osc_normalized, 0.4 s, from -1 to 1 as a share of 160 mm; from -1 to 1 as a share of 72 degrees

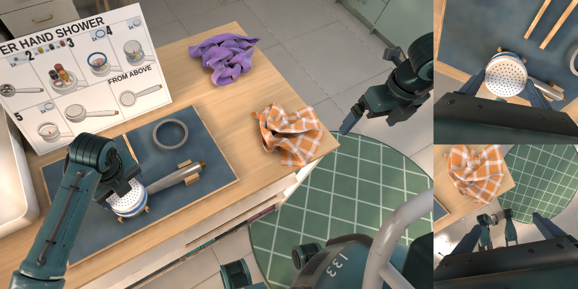R 380 -170 219, 0 0 -100, 0 -100 0, 110. L 387 412 94, 0 0 -100, 53 -85 -1, 84. Base. Camera 126 265 751, 46 -14 -88, -22 -97 4

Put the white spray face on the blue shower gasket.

[0.000, 0.000, 0.000, 0.000, 0.000, 0.000, -1.00, 0.006, 0.003, -0.086, 0.000, 0.000, 0.000, -0.42, 0.000, 0.000, 0.000]
